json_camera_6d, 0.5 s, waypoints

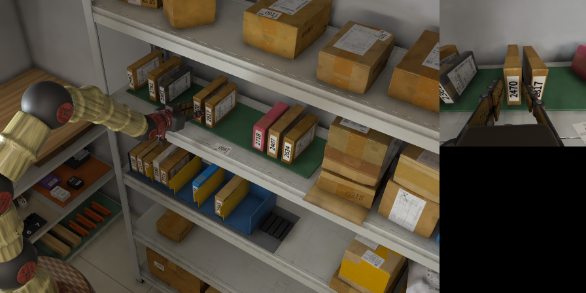R -82 -127 1701, 53 -26 80, 82 38 -42, 40. Base. Camera 1483, 0 -75 -67
{"arm": {"position": [-0.082, -0.127, 1.701], "rotation": [0.196, -0.886, -0.419, 0.823, 0.381, -0.421], "gripper": 0.040}, "base": [0.000, 0.000, 0.000]}

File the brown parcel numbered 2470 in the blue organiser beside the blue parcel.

{"arm": {"position": [-0.080, -0.127, 1.703], "rotation": [0.196, -0.886, -0.419, 0.823, 0.381, -0.420], "gripper": 0.000}, "base": [0.000, 0.000, 0.000]}
